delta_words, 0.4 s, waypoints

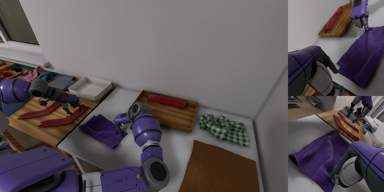R -149 663 547, -10 99 4, -92 -11 38, 0, tips 10 39 124, 18 47 124, 7 45 63, -10 43 55. L -409 583 622, 0 100 0, -87 0 -49, 19, tips 15 -23 124, 16 -71 125, 6 -43 74, -10 -40 66. Base. Camera 1468, -2 61 79, 100 3 0

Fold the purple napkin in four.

R right 0 open 1t507527488i505476486m500500500r500499501 L right 26 down 10 away 11 cw 16 open 1t500501500i500500500m500500500r500500501 B500500500
